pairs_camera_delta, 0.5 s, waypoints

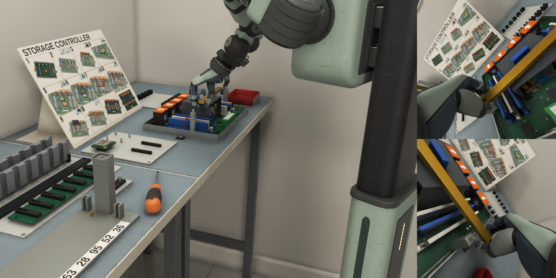R 38 -170 1649, -2 93 36, -98 -9 17, 9, tips 13 29 104, 20 51 105, 5 50 105, -8 34 55. L -18 -104 1380, -2 93 36, 98 9 -16, 9, tips 13 -28 105, 20 -50 105, 5 -50 105, -8 -34 55. Base. Camera 481, 2 -93 -36

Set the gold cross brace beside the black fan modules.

R: position x=+0 y=-8 z=-3 rotation rx=-0.1 ry=-0.1 rz=+0.0 grip=-9 thumb thumb_x=+1 thumb_y=+13 thumb_z=-4 index index_x=-1 index_y=-7 index_z=-2 middle middle_x=-1 middle_y=-7 middle_z=-3 ring ring_x=+0 ring_y=+0 ring_z=-2 | L: position x=+0 y=+0 z=+0 grip=-1 thumb thumb_x=+0 thumb_y=+0 thumb_z=+0 index index_x=+0 index_y=+0 index_z=+0 middle middle_x=+0 middle_y=+0 middle_z=+0 ring ring_x=+0 ring_y=+0 ring_z=+0
